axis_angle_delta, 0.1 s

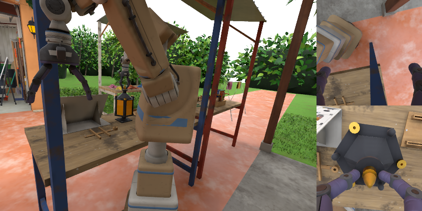R 310 -648 319, 0 0 -100, -65 -76 1, 30, tips 0 -24 146, 0 23 147. L 316 283 406, 0 0 -100, 82 57 0, 126, tips 0 75 146, 0 -74 147. Base. Camera 48 732 515, -4 -97 -24, -100 2 9

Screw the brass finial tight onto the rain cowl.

right position: 0.0 0.0 0.0; rotation: 0.00 0.00 1.00 29.5; gripper: 2.2; thumb: 0.0 0.4 0.0; index: 0.0 -0.5 0.0
left position: 0.0 0.0 0.0; rotation: -0.97 0.25 0.00 0.1; thumb: 0.0 0.0 0.0
